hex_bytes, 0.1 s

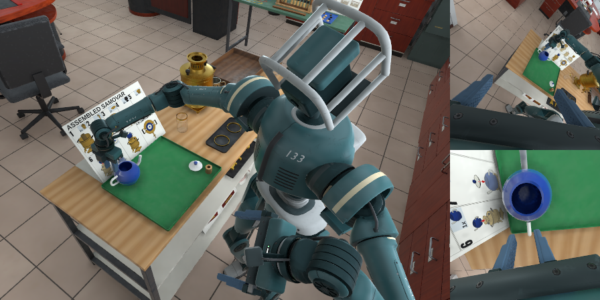R -403 921 759, -4 100 1, 90 4 -43, 32. L 54 523 248, -60 66 44, 26 -36 90, 110. Base. Camera 1056, 5 72 69, 100 -7 0

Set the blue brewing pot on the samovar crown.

7D580E84A7DB807872B66800800800800800800000800800800
